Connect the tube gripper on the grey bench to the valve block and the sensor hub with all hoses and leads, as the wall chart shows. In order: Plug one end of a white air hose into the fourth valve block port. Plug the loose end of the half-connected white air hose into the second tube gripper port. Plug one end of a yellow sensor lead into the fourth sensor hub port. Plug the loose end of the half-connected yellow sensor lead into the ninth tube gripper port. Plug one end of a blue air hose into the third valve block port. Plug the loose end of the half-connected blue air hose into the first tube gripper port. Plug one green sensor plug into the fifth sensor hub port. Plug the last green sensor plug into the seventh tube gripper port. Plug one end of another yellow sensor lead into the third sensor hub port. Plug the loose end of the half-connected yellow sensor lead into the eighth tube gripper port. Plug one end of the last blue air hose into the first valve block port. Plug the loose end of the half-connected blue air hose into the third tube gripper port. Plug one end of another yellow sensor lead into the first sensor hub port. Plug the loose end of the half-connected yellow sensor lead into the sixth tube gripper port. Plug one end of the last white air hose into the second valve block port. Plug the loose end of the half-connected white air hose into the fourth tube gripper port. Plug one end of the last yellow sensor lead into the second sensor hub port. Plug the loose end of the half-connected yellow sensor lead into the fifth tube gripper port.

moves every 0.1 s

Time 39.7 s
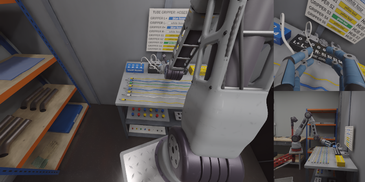C548 R556596397513545588586450513034t518475646i518525646m482525647r482475646e544481311

R554486483471492473500
R559490486471491476500
R561492488471490479500
R563496490471489484500
R566497492471488487500
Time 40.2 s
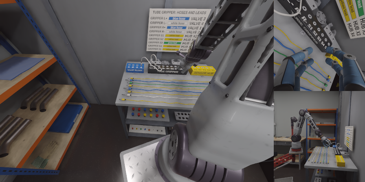C548 R586593390521577561558440556034t518475646i518525646m482525647r482476646e551474293

R567501492473487491500
R566503492475487494500
R565507494476486498500
R566510495476485500500
R568514496477483503500
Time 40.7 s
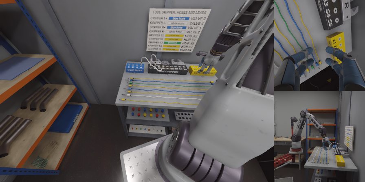C548 R620596386514595528535469588034t518475646i518525646m482525647r482476646e566480302

R567519497478482505500
R560524499481482507500
R549528500484483507500
R535528502488487506500
R520526503493492505500
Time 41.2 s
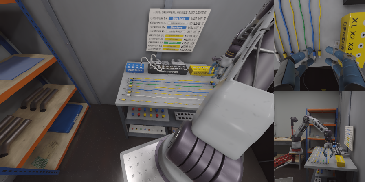C548 R645609385498600502509498600034t518475646i518525646m482525647r482476646e590501318

R508518503497496503500
R502509502
R500502501
hold
hold
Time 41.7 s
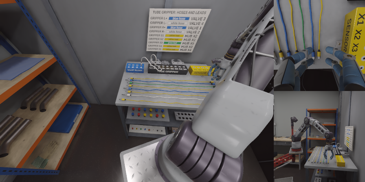C548 R646612386496600500507500600034t518475646i518525646m482525647r482476646e593506321

R492504504500502506500t500503500i500498500m500496499r500503500
R485509507501503512500t500502500i500497500m500495499
R486515507501503514500t500512496i500483494m500481493r500518494
R490517504501503513500t500502500i500499500m500499500r500501500
R495518502501502509500t500502500i500497500m500497500r500503500
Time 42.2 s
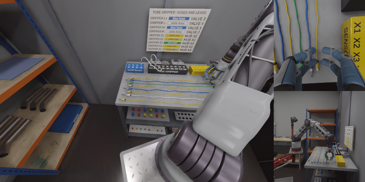C548 R640618388478597502512501599018t518482645i518517644m482515644r482484644e597512324

R498516500t500496502i500506503m500508503r500493503
R499512500
R500509500
R500505499
hold
